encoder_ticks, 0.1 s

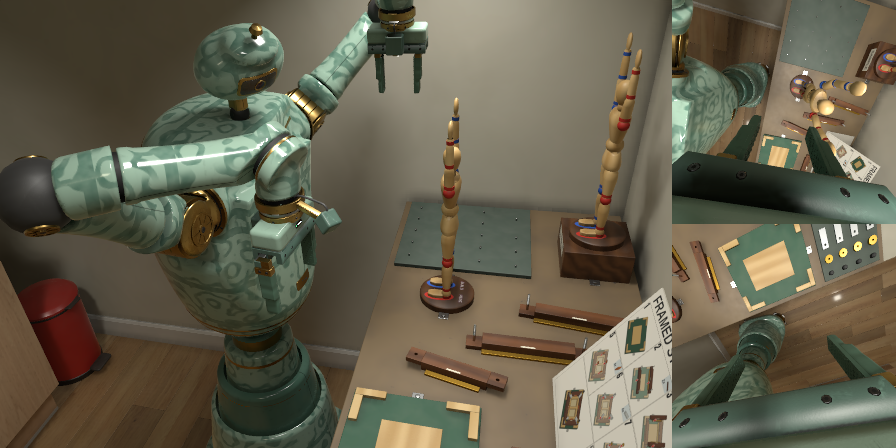R joints 7 127 25 131 164 -99 77, 299 -290 407, 1 0 -100, -1 -100 0, 110. L joints 147 43 -90 106 -104 148 -70, 318 196 539, 1 4 -100, 99 14 1, 60. Torso joints 353. Base. Camera 665 -896 953, -36 76 -54, 92 38 -7
2128,3491,2336,3534,3914,918,2928,110,3718,2533,1026,3248,868,3729,1249,60,353,0,0,2048

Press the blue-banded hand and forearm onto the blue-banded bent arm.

2128,3491,2336,3534,3913,918,2928,110,3685,2523,1107,3284,925,3705,1355,60,353,0,0,2048
